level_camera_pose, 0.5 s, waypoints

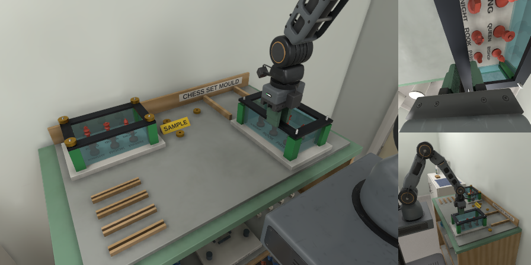R 209 376 584, 2 100 2, 86 -3 52, 25. Base. Camera 495, -1 58 81, 100 1 0
R552594396502600502586497552025 B500500500

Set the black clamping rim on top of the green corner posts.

R552595396502600502586497552000
